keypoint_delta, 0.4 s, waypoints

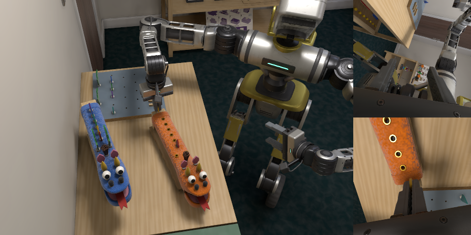R -66 941 862, 0 100 1, -94 0 -35, 3. L 322 905 712, -56 31 77, -18 -95 25, 56. Base. Camera 1107, 0 76 65, 100 -1 0

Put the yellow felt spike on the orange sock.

R550490411496500497504500499 L500499500500502500501501500 B500500500
